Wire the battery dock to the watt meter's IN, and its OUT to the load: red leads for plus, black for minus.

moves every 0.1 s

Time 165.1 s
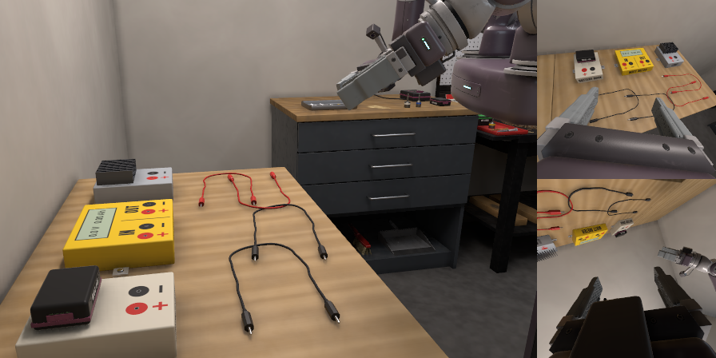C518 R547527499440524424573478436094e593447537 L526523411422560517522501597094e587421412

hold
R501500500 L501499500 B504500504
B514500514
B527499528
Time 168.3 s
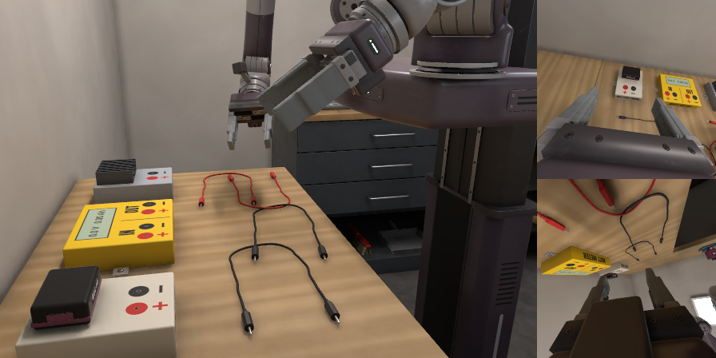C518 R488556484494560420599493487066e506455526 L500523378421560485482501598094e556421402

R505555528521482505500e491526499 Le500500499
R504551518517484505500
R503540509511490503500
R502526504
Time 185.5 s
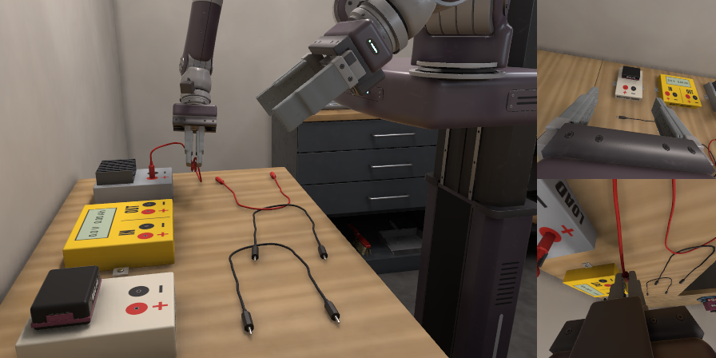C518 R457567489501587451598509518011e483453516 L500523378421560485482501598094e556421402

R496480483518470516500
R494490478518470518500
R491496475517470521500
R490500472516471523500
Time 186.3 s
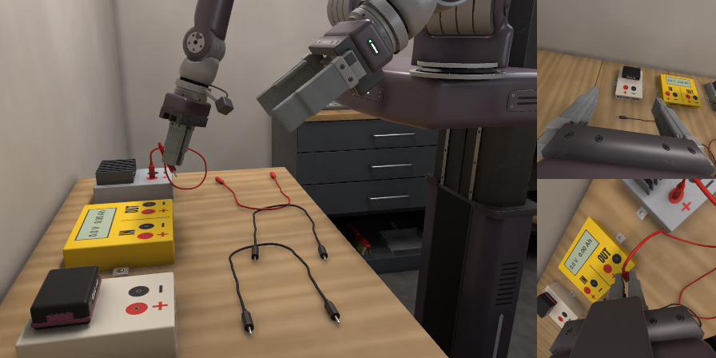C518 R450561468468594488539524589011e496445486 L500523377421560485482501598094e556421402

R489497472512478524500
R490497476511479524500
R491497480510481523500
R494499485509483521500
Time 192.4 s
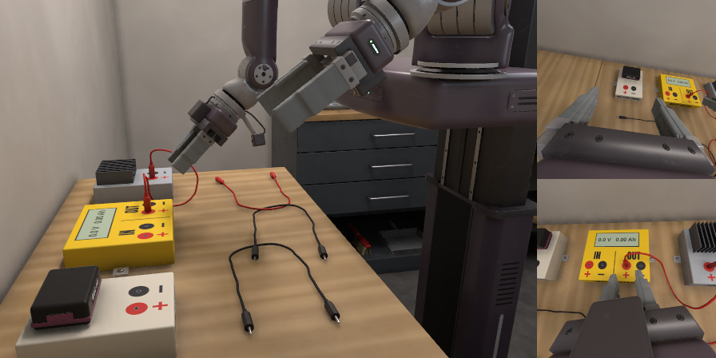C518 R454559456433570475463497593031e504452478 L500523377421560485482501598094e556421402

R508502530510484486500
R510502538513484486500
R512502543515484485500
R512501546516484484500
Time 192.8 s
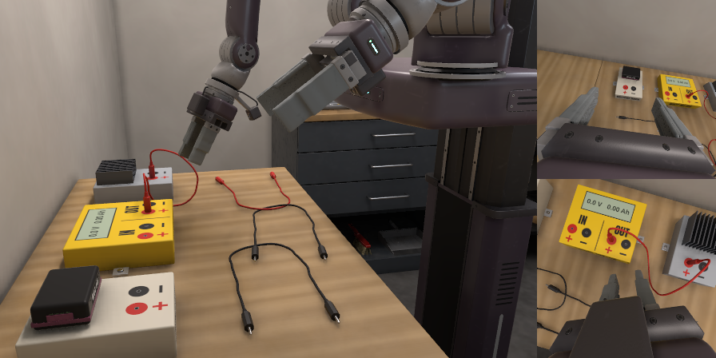C518 R458561473459588478437491577031e500444492 L500523378421560485482501598094e556421402

R512501548518482484500
R512501550520480485500
R511501550522478485500
R510500551523477486500
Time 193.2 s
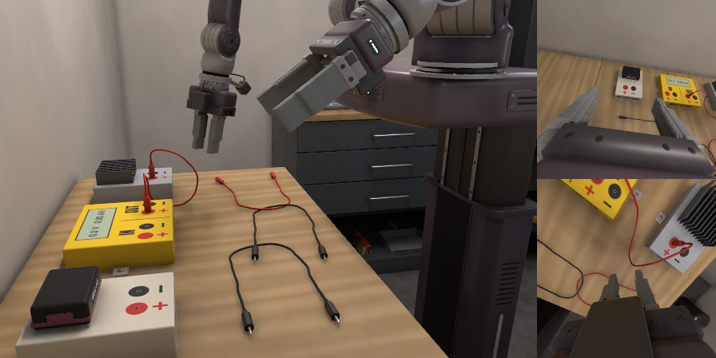C518 R464561495484599498414487550031e494439500 L500523378421560485482501598094e556421402

R509499551525475487500
R508498551526473489500
R507501550527471491500
R506506547527469493500
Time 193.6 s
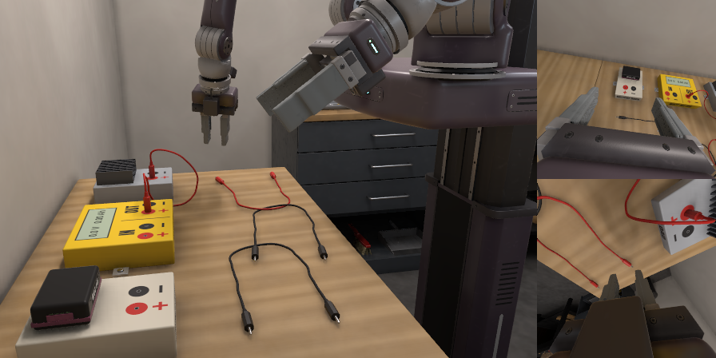C518 R467562517493595531401491506031e492441502 L500523378421560485482501598094e556421402

R503515540527467496500
R500525532526467499500e495541490 Le500500499
R498530522521470502500
R498532512516475503500
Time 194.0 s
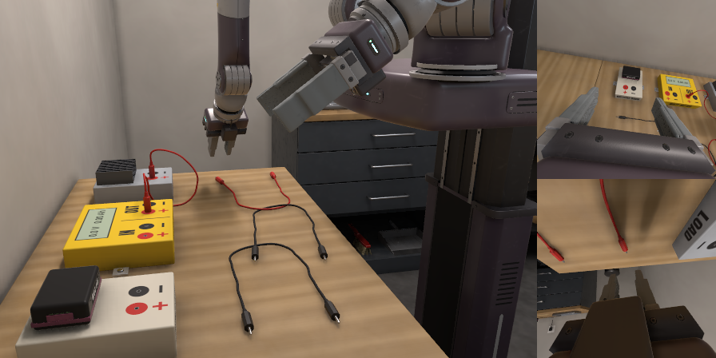C518 R467573530475580555408498460031e491457500 L500523378421560485482501598094e556421402

R500527505510485502500
R501520501504494501500
R501511499
hold
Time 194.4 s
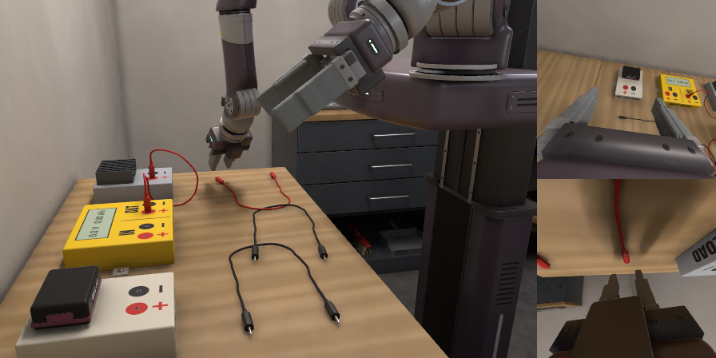C518 R466581530469576557413500451031e489468498 L500523378421560485482501598094e556421402

R501500500
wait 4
R501500500
hold
hold
R501504497501500500500
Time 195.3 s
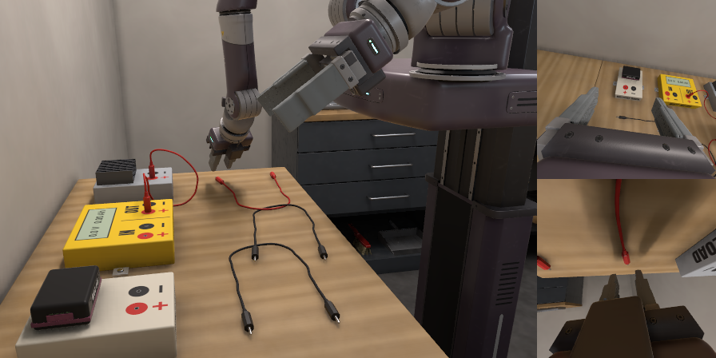C518 R466581530468576557413500451031e489469498 L500523378421560485482501598094e556421402

R500508494502500501500
R500511495502500502500
R501514497502500501500
R502514499
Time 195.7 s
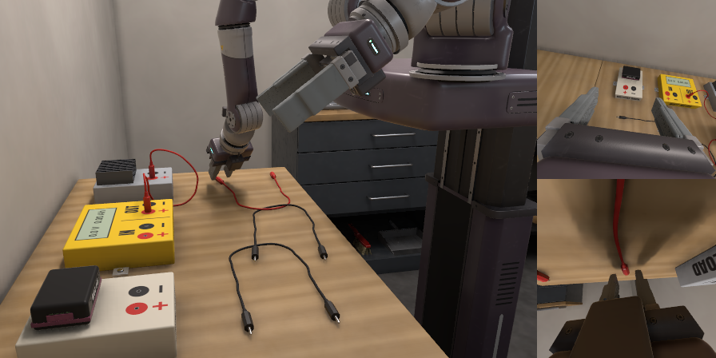C518 R466587528468573560412501452031e489475494 L500523378421560485482501598094e556421402

R501511499
R501507500
R501503500
hold
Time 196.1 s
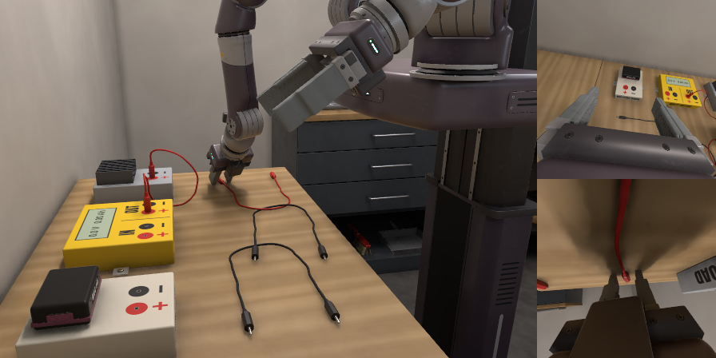C518 R466590528467573560412500452031e488478493 L500523378421560485482501598094e556421402

hold
hold
R500501501500499500469
hold
hold
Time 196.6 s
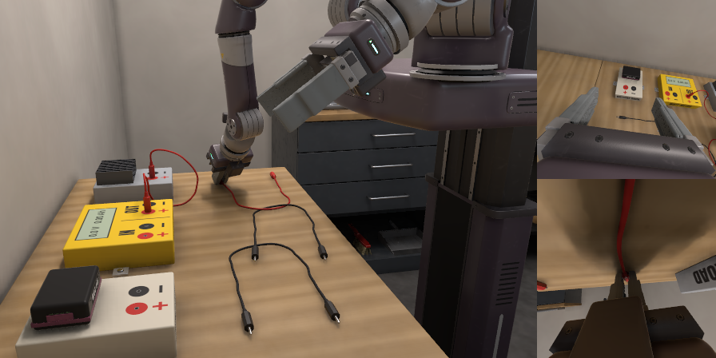C518 R466590527467573559413500451011e488479493 L500523377421560485482501598094e556421402

hold
R502499501
R502496501
R501488501
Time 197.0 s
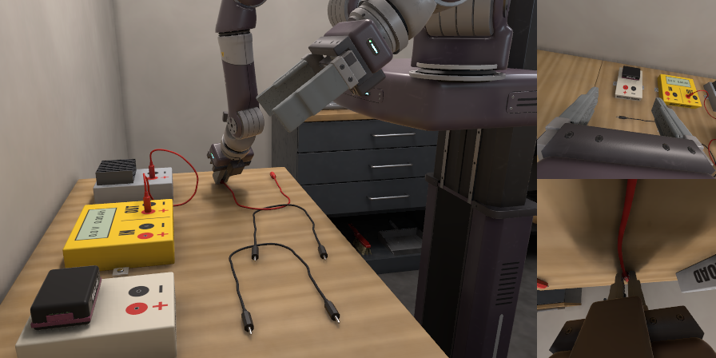C518 R467589528467573559413500451011e488478493 L500523378421560485482501598094e556421402

R500476500499501500500
R499466491495503500500
R497460476489506500500
R495459461482510500500
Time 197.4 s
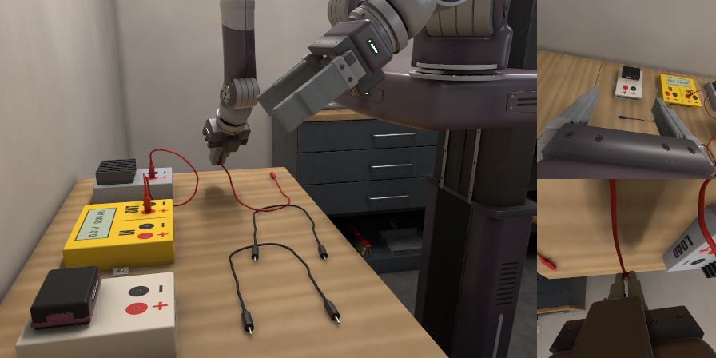C518 R465573520470580552410494456011e492462493 L500523378421560485482501598094e556421402

R493462447475513501500
R491470439471515501500
R490480437470515500500
R489489436469515500500
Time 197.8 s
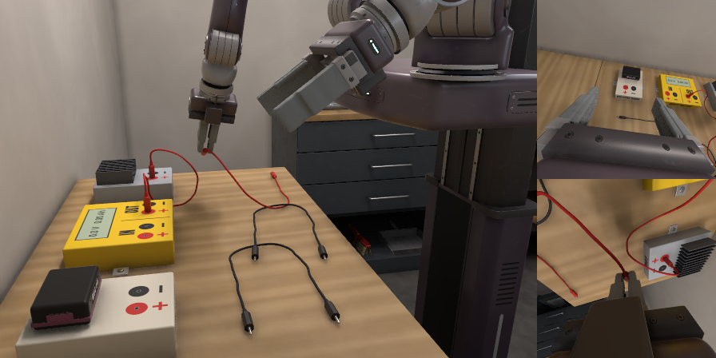C518 R461562494477595521404480482011e498443491 L500523378421560485482501598094e556421402

R488496435469515501500
R488499435469515501500
R488499435469515501500
R488498436469515502500
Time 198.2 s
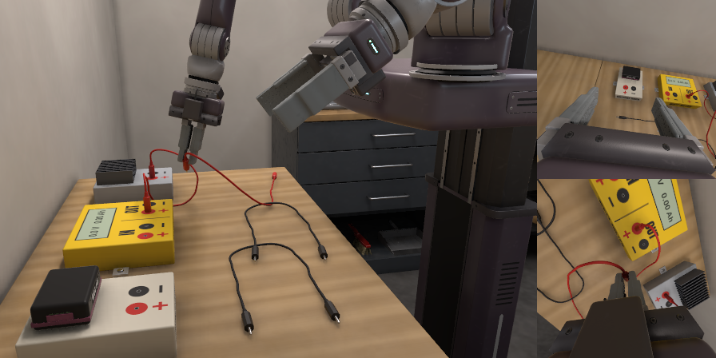C518 R456561466476596483403478514011e495442488 L500523378421560485482501598094e556421402

R488498436469515502500
R488497436469515502500
R487495437469515502500
R488497441471514501500
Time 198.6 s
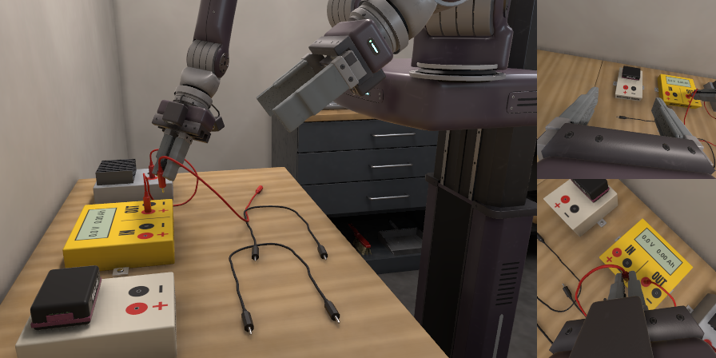C518 R451560442467582454409487540011e493449482 L500523378421560485482501598094e556421402

R489502447473513501500
R492509461479510501500
R496517480488506501500
R499520493
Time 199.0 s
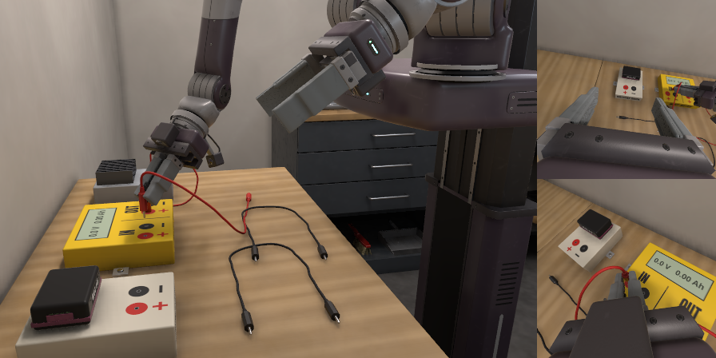C518 R447566424459566437416500555011e491462475 L500523377421560485482501598094e556421402

R501518499
R502513501
R502506501
R501501501
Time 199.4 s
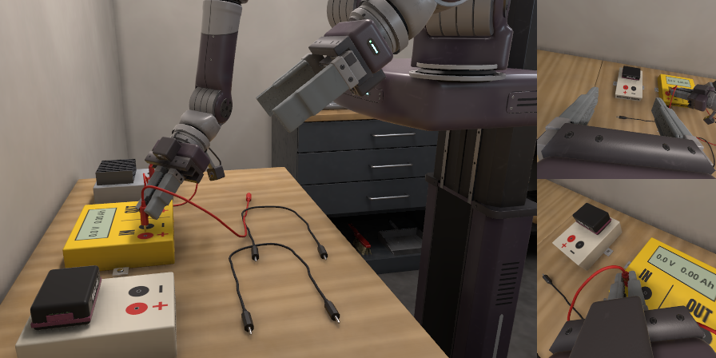C518 R448571424459565436416500555011e490467473 L500523377421560485482501598094e556421402

hold
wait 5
R501499502
R500501503
R500503503
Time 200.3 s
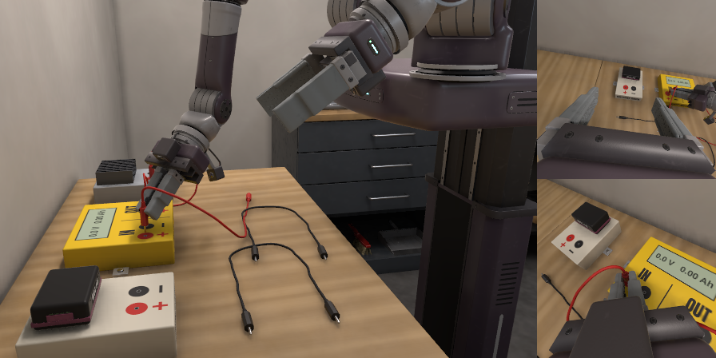C518 R447571425459565436416500555011e490468474 L500523377421560485482501598094e556421402

R501504502
R501505501
R501504500
R501504501
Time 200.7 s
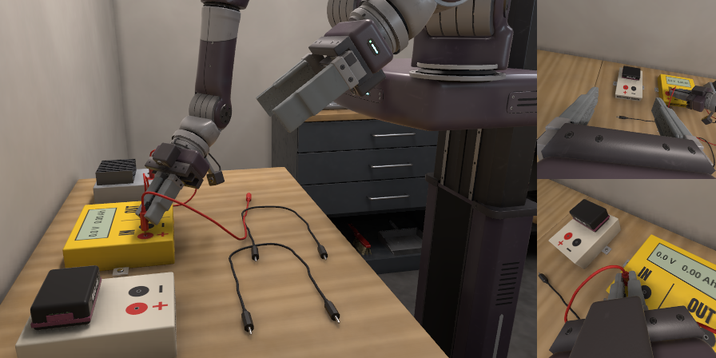C518 R447573425459565436416500555011e489470473 L500523377421560485482501598094e556421402

R501505502
R501505502
R501506501500500500500
R501506501
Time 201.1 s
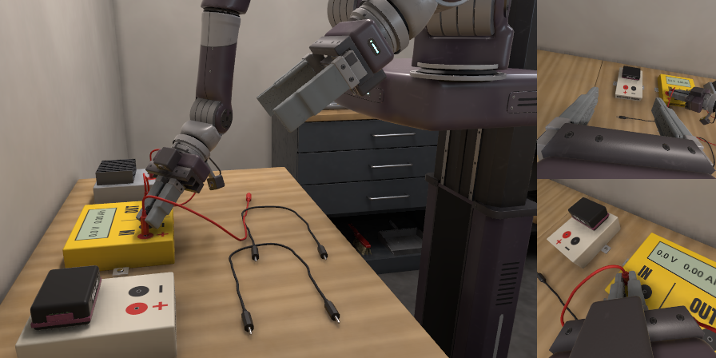C518 R447575425458564436416500555011e489472473 L500523377421560485482501598094e556421402

R501507501
R501509501e505509503 Le500500499
R501510502
R501509502
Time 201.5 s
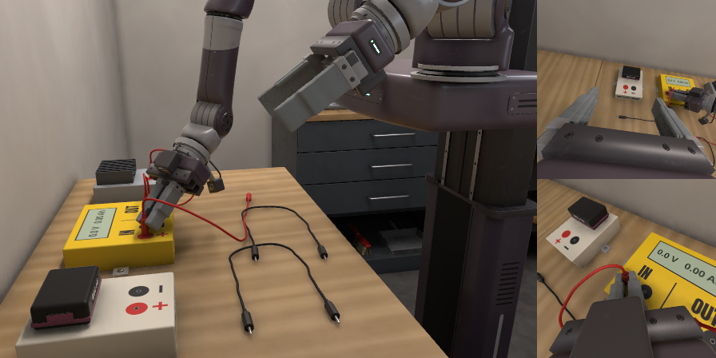C518 R447576425458563435416500554011e490474474 L500523378421560485482501598094e556421401

hold
R501507502
R501505502
R501503502
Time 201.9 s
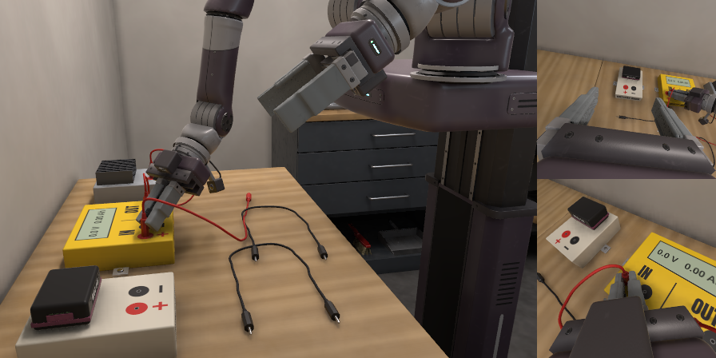C518 R447576425458564435416500555011e490474474 L500523377421560485482501598094e556421401

R502500502
R502498502
R502497502
hold
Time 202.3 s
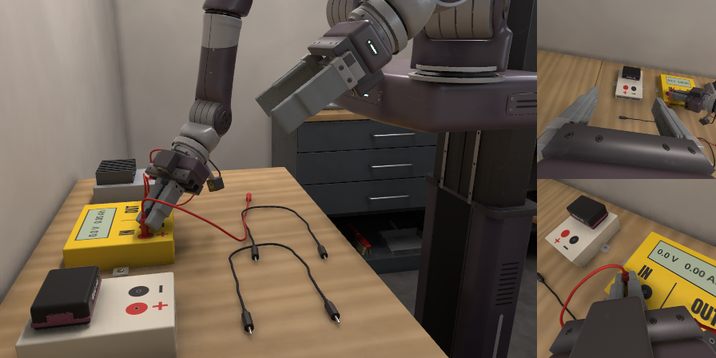C518 R447576424459565436416500555011e490473474 L500523377421560485482501598094e556421401

hold
R501498502
hold
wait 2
R501499501
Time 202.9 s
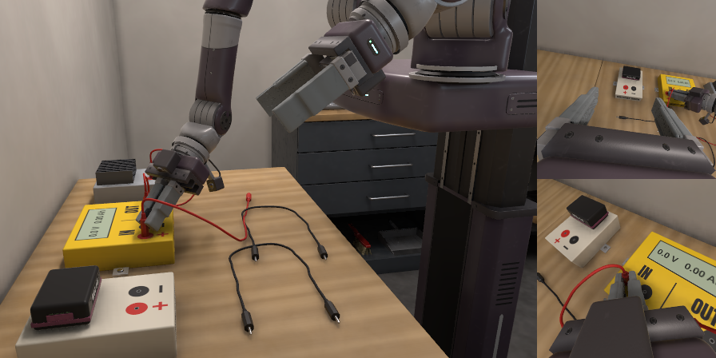C518 R447576424459565436416500555011e490473474 L500523377421560485482501598094e556421401

hold
hold
hold
R501499501500500500520
hold
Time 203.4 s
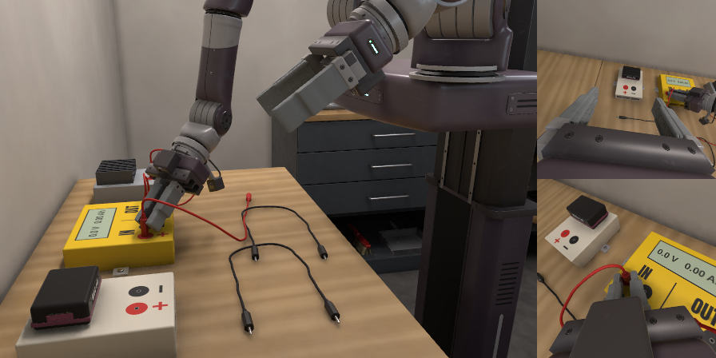C518 R447576424459565436416500555016e490473474 L500523377421560485482501598094e556421401

hold
hold
R500498501
R502494504
R505488507
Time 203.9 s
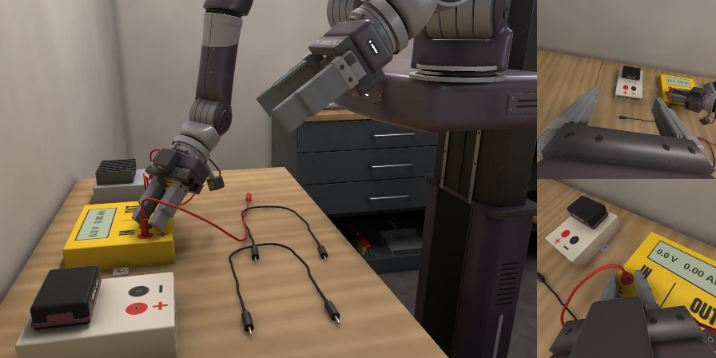C518 R447575425459565436416500555031e490472474 L500523377421560485482501598094e556421401

R508479512500501500500
R511471516500502500500
R512469518500503500500
R511472517499504498500
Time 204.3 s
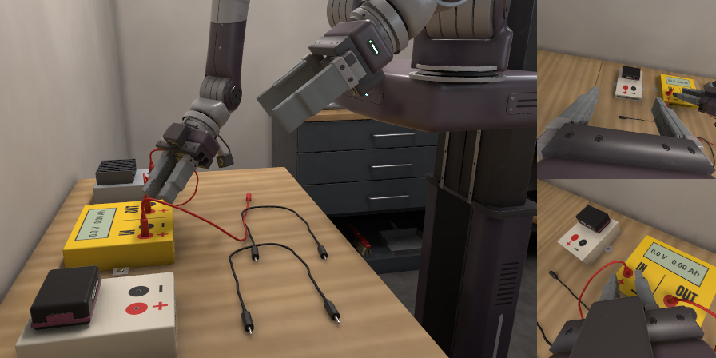C518 R451564431457565437418500557031e494461478 L500523377421560485482501598094e556421401

R510481512495508492500
R509491506492512486500
R512497502489517480500
R517499500487520476500
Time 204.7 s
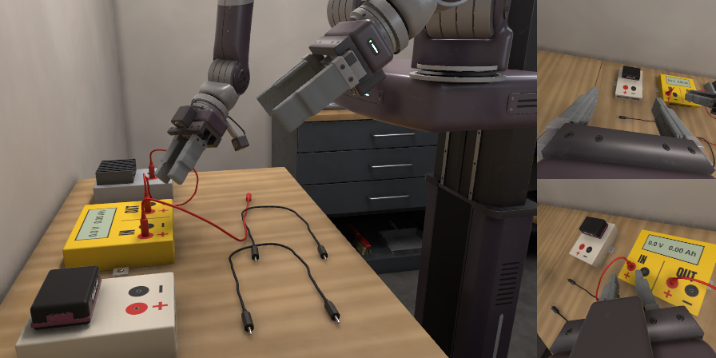C518 R456559434459566438432523569031e496454480 L500523378421560485482501598094e556421401

R524499498486520474500
R529500498487520474500
R534500498488519474500
R538499497488518474500
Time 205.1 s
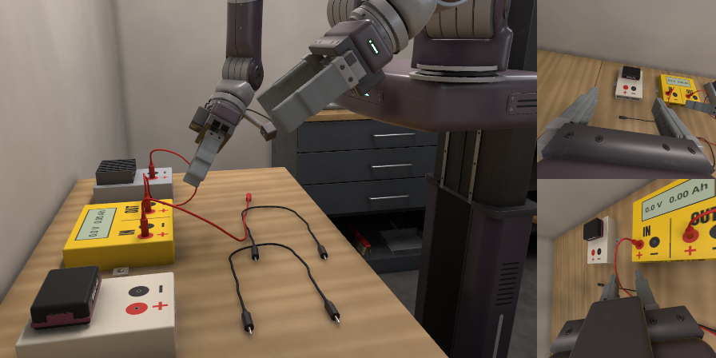C518 R468559433466569436470557576031e498452478 L500523377421560485482501598094e556421401

R540500497489518473500
R540500497491518473500
R540500497492517473500
R540499497493517473500
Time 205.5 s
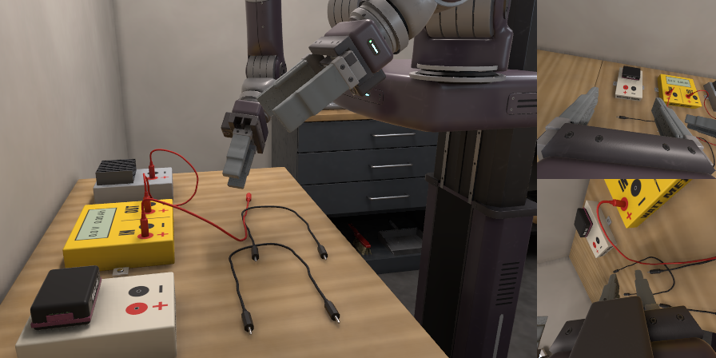C518 R485559431477571433518570569031e503450474 L500523377421560485482501598094e556421401

R541500497494517473500
R541500497495517472500
R540500497496517472500
R538501497498517473500
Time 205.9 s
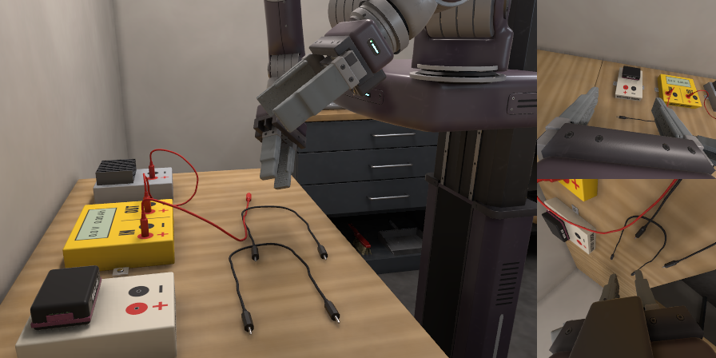C518 R503559429490573432562558553031e508449468 L500523377421560485482501598094e556421401

R535505498499517473500
R531511499500519473500
R525521500501521473500
R518530500502521474500
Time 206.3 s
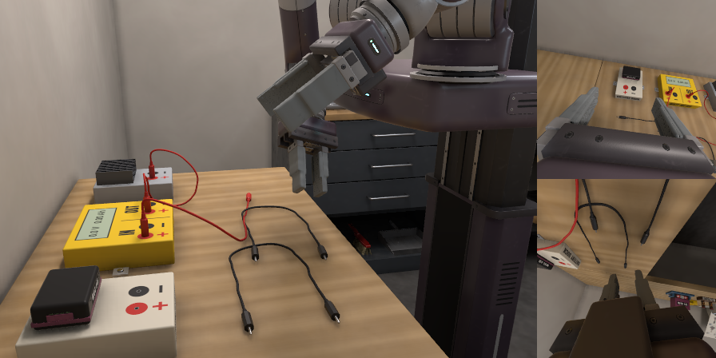C518 R517565428501575433592526530031e512454461 L500523377421560485482501598094e556421401

R511534500502519478500
R507533501502515484500
R503526502501508491500
R501517502500503497500
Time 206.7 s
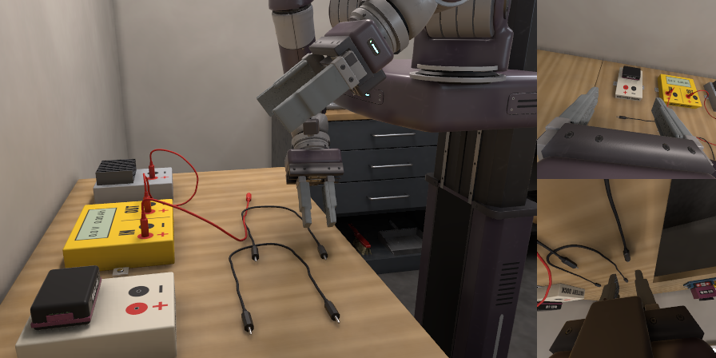C518 R520578428506576435599501510031e509468455 L500523377421560485482501598094e556421401

R500508502
R500502501
hold
hold
R501500501
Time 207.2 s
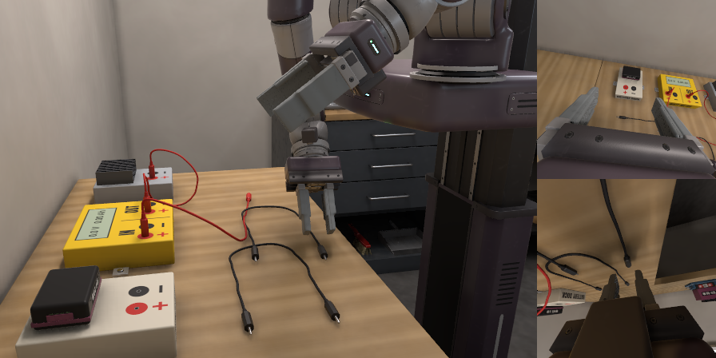C518 R520581428506575435600500509031e509471455 L500523377421560485482501598094e556421401

R502502500
R503504499
R503507499501500500500
R503509499
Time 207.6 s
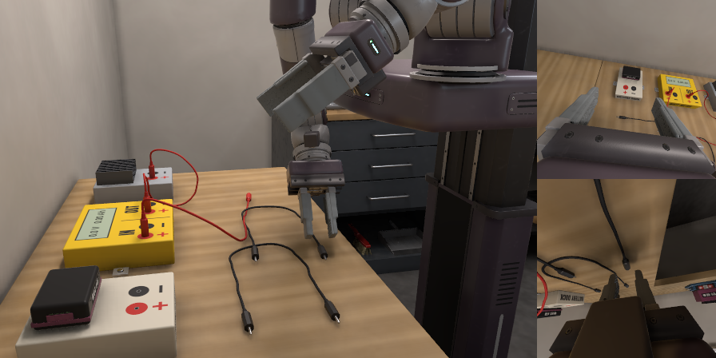C518 R521584427506576435600500509031e510473454 L500523377421560485482501598094e556421401

R502510499
R502511501
R501509501
R500506501
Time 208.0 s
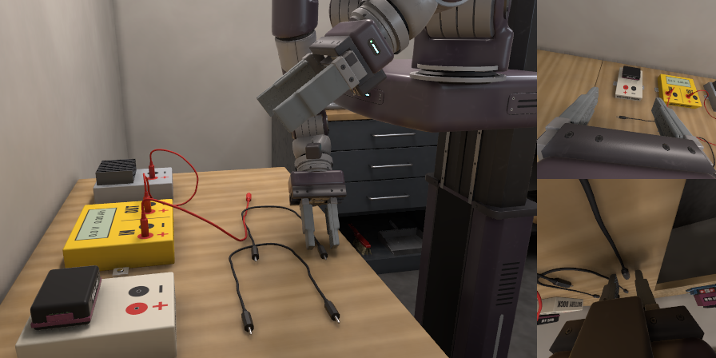C518 R522588427506576435600500509031e510477452 L500523377421560485482501598094e556421401

R500503501
hold
hold
hold
R500500501500501500469
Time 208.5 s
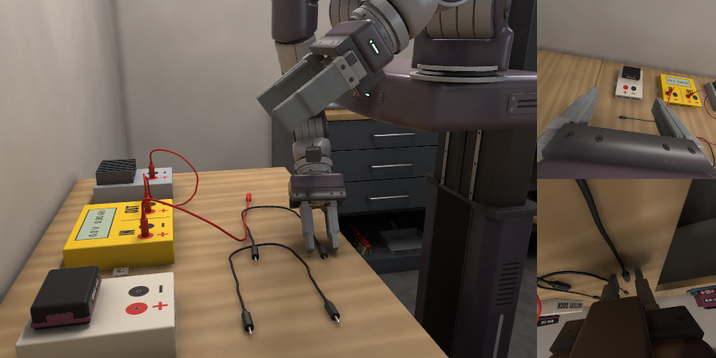C518 R521589427506576435600500509031e510478452 L500523377421560485482501598094e556421401

hold
R500500501500500500500
hold
R498498500
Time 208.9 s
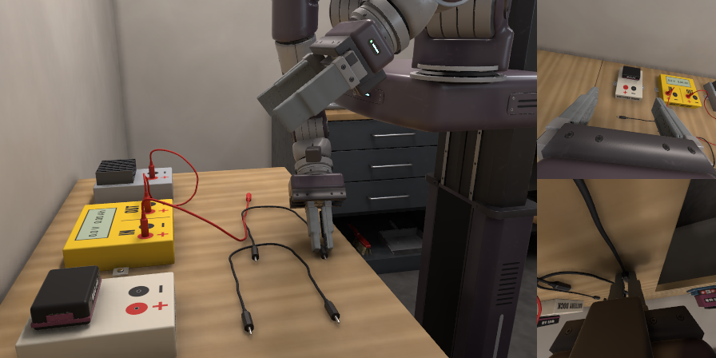C518 R521589427506576435600500509011e510478452 L500523377421560485482501598094e556421401

R495495500
R489487499
R483476498
R475466505499499503500
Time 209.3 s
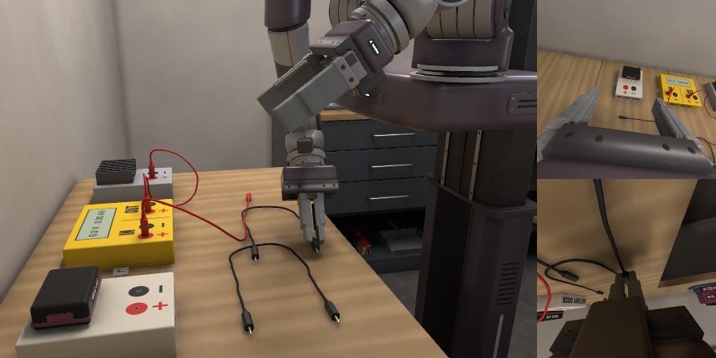C518 R517584426505576435600500509011e507472455 L500523377421560485482501598094e556421401

R465459517499498508500
R460461532499499513500
R460468546500500517500
R462478554502501520500
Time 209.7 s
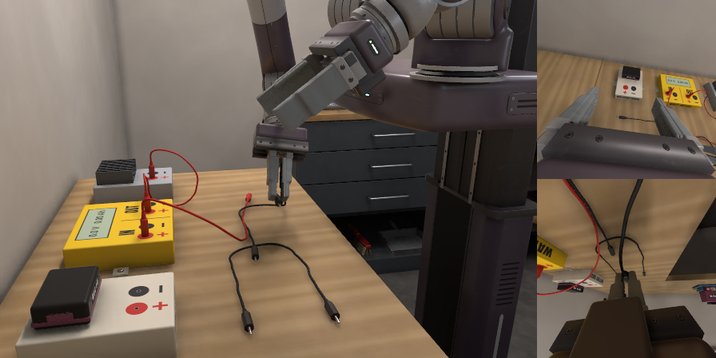C518 R500567439493575435598518510011e498456472 L500523377421560485483501598094e556421401

R463488556504503521500
R466496556506506520500
R470499556509509519500
R473500556512510519500
